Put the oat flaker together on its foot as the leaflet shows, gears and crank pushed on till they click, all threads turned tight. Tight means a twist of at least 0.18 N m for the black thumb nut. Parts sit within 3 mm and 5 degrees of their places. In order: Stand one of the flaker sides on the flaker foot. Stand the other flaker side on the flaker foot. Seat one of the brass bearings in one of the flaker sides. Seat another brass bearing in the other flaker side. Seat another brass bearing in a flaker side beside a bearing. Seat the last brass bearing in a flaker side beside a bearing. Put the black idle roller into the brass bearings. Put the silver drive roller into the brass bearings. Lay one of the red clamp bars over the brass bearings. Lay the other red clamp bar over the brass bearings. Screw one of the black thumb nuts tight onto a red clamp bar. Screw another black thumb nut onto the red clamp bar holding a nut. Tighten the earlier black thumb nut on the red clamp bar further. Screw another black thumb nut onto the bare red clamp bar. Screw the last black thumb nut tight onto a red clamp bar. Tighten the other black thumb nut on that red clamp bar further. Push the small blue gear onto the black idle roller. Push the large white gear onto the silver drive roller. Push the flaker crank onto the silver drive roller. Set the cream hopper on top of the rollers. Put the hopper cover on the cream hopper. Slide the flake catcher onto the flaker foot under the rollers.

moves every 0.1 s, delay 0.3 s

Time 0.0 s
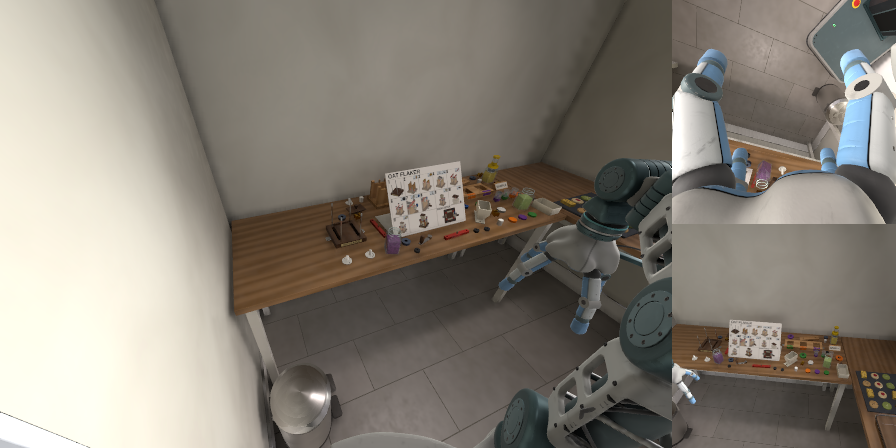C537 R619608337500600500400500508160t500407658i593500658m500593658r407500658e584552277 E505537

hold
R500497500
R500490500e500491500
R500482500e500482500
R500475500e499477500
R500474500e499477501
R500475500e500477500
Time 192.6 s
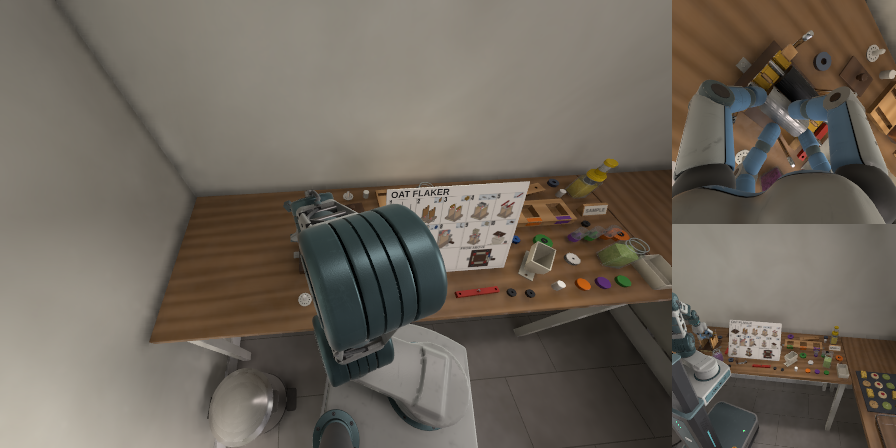C555 R487655346496592538599500510063t500459657i520500651m500542657r480500651e506545271 E510555

Rt500494500i517500504m500505500r483500504
Rt500497500i519500505m500503500r481500505
R500500500499500500500t500501500i517500504m500499500r483500504
Ri510500503r490500503
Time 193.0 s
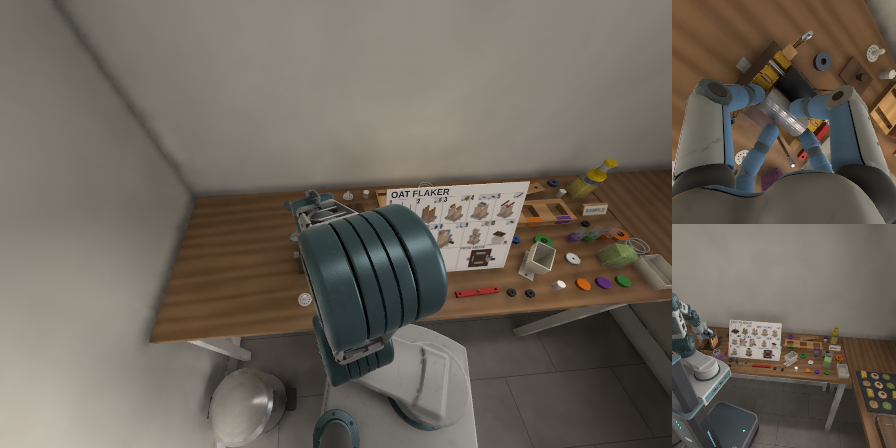C555 R487655346496592538599500510071t500455657i524500652m500545658r476500652e506545271 E510555

Ri506500502r494500502
R501499499i503500501r497500501e496500497
R501498499e495500495
R500497499i501500500r499500500e497500496
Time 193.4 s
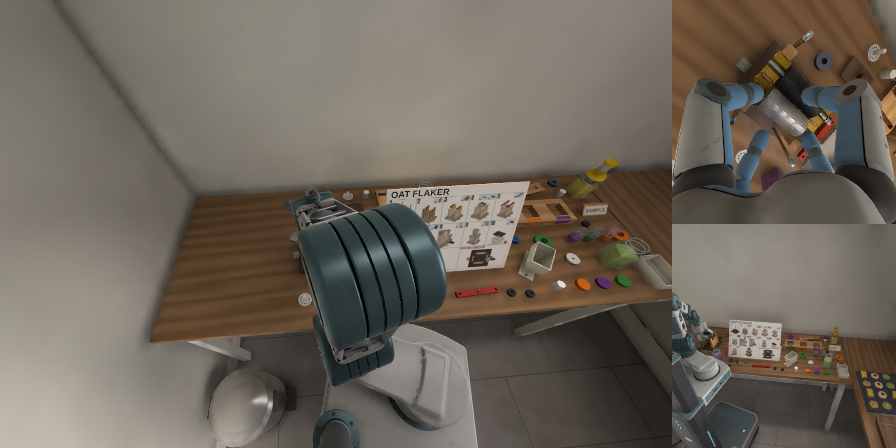C555 R487655346496593538599500510072t500455657i542500657m500546658r458500657e506545271 E510555

Re499500498
hold
hold
Rt500492500i508500500m500507500r492500500
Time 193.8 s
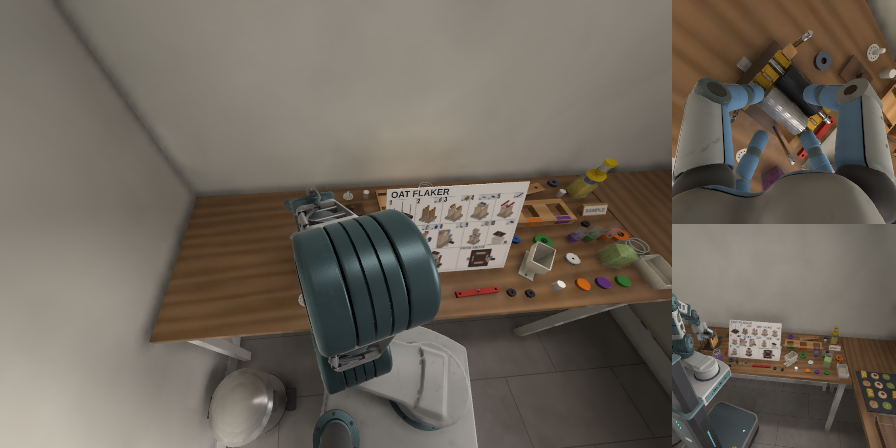C555 R487654346496593538599500510072t500455657i544500657m500546658r456500658e504545270 E510555

hold
Ri507500500r493500500
Rm500503500
hold
hold
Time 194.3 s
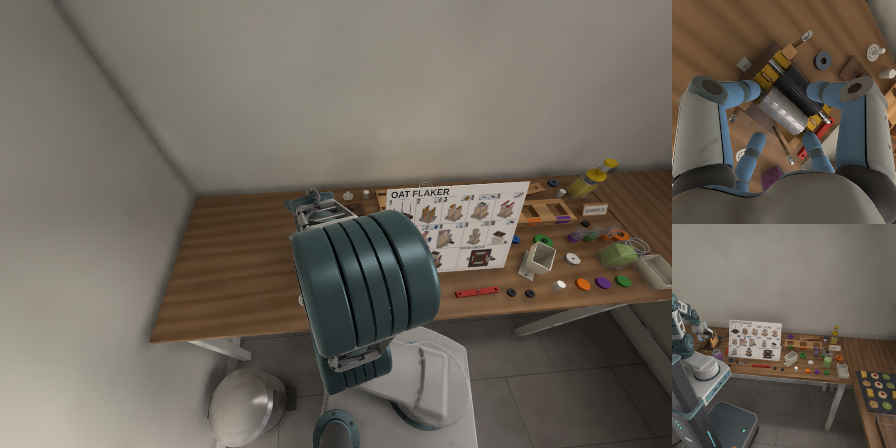C555 R487654346496593538599500510084t500448657i551500657m500551658r449500658e504545270 E510555

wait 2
R500496499t500512500i488500500m500488500r512500500
R501491496
R504484493500501500500t500512500i488500500m500488500r512500500e501500479
R509480490499502500500t500512500i488500500m500487500r513500500e500500473
R520480489498504501500t500504499i494500498m500493498r506500498e500501472
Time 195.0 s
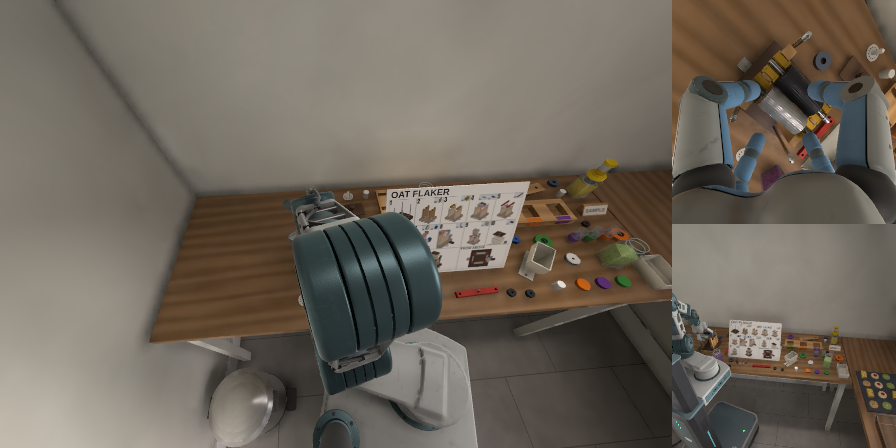C555 R487653346496593538599500510076t500453658i548500658m500547658r452500658e505545269 E510555

R534483489497506502500t500515494i476500491m500476491r524500491e499501476
R544486489495507502500t500503499i496500499m500496499r504500499e496501482
R549490488494508502500t500514495i480500492m500480492r520500492e493500491
R551496488494509502500t500497503i507500504m500507504r493500504e494499500
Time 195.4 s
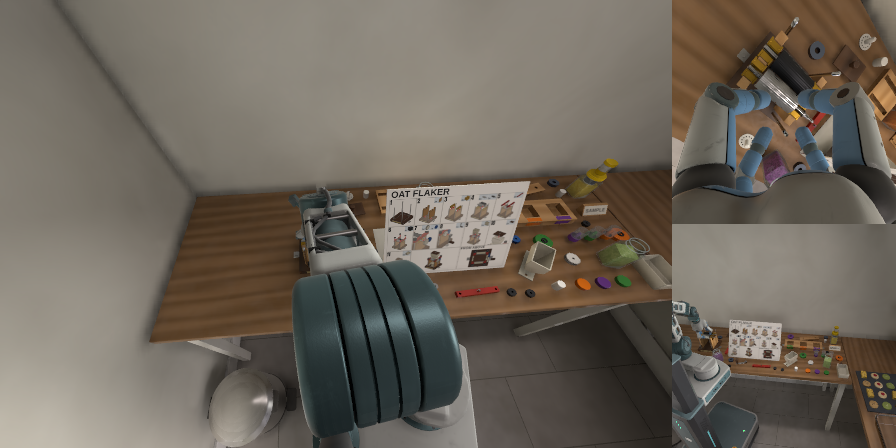C555 R493645342496593536600502506051t500465657i535500657m500534657r465500657e505545259 E510555

R552502488495510502500t500504499i492500498m500492498r508500498
R552510488495510501500t500493504i511500505m500511505r489500505
R551515489495510501500t500496502m500508503
R550517488494510501500
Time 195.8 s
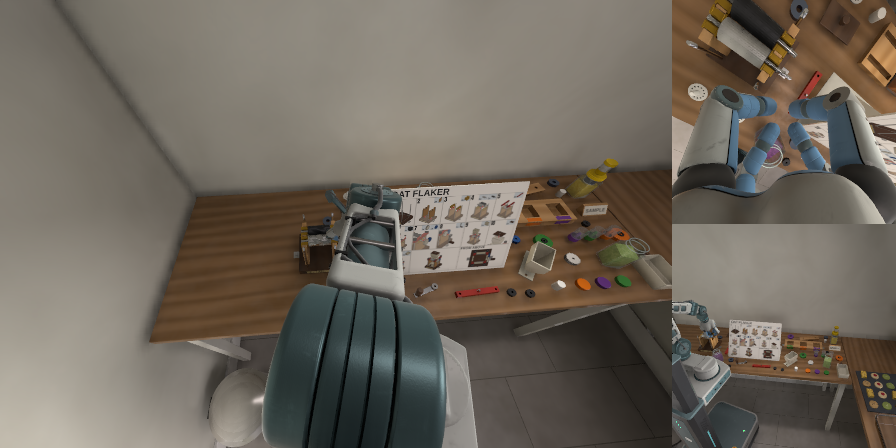C555 R514642336497595530600505494030t500473655i523500654m500523654r477500654e503545254 E510555

R550517488494510500500
R549518488494510500500i501500501
R550518488495510500500
R550518488495510500500
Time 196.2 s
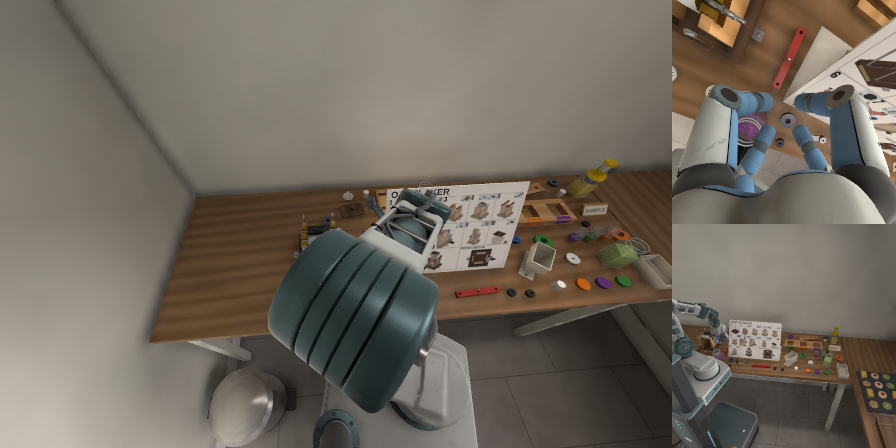C555 R535648331498597523598507479042t500469657i531500657m500530657r469500657e503545264 E510555

R550518489495510500500
R549518489495510501500
R549518489495509501500
R550518488495509500500e541510521
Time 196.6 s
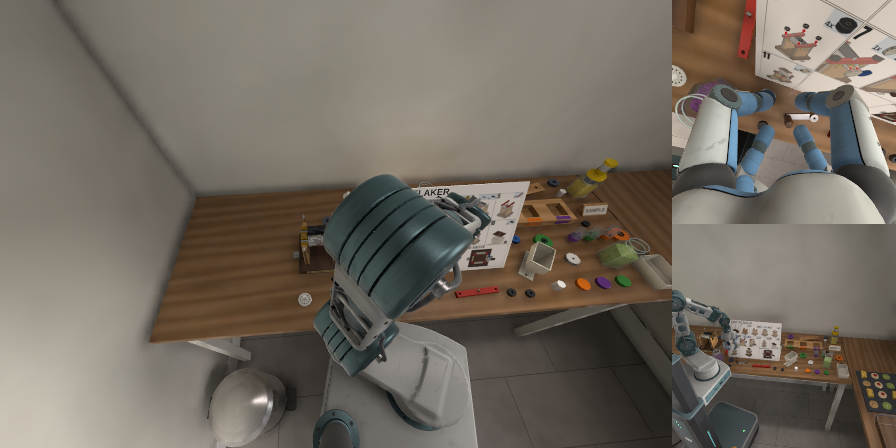C555 R557656326500599515593505465043t500469657i531500658m500531657r469500657e513545278 E510555

R550518488495510500500
R549517488495510500500
R548518489495509500500
R540521491496508500500
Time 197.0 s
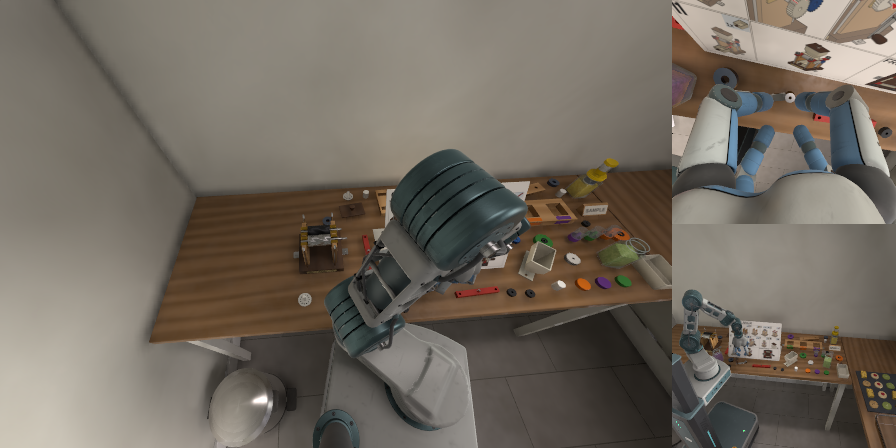C555 R578664321500600508588504452043t500469657i531500658m500531657r469500657e530548290 E510555

R530523493497506500500
R517520496498503499500
R507515498499501499500
R502507499
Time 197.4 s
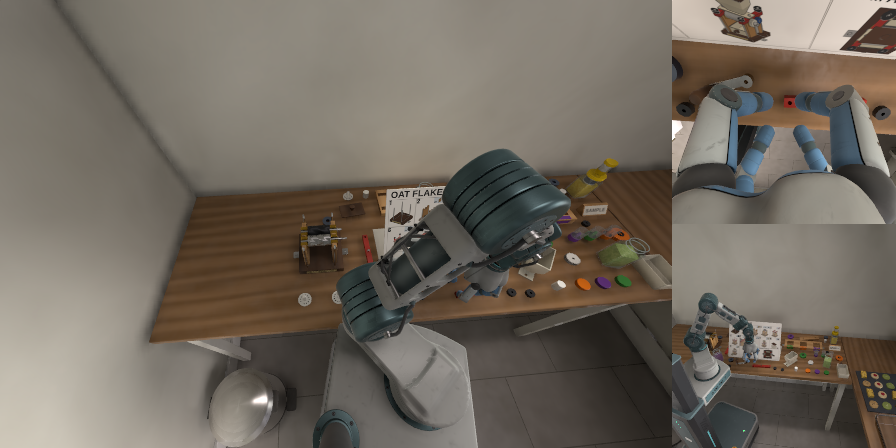C555 R596672316499600501581501441043t500469657i531500658m500531657r469500657e548554297 E510555

hold
hold
R499500500
hold
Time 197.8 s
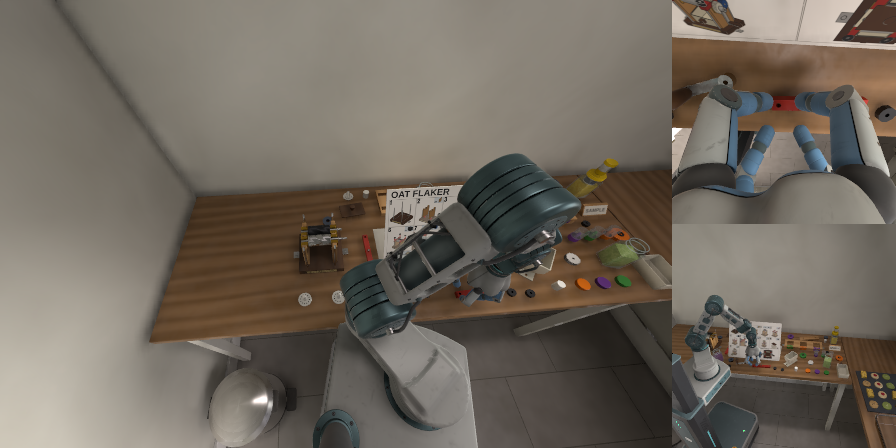C555 R600677315500600500580500439043t500469657i531500658m500531657r469500657e555558300 E510555

R499504500
R499509500
R500515501500501500500
R500519501
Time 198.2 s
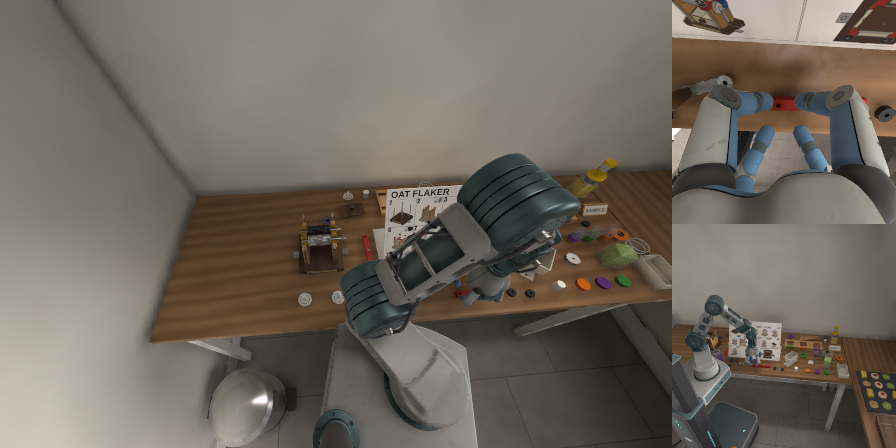C555 R600678315500600500580500439043t500469657i531500658m500531657r469500657e555558300 E510555

R500516500e508510502
R500511499e503508499
Re501504499
R500502500
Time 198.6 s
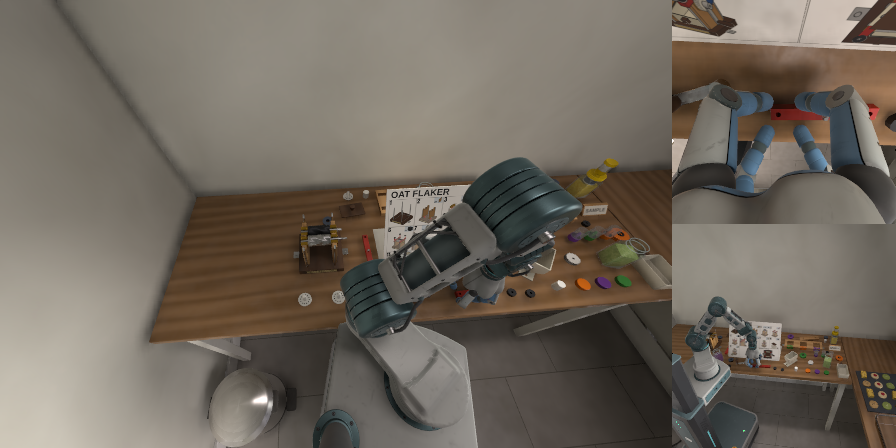C555 R599684316500600500579500439043t500469657i531500658m500531657r469500657e558561301 E510555

hold
hold
Rt500505500i494500500m500495500r505500500
Rt500511500i488500500m500489500r511500500
Rt500511500i488500500m500489500r511500500
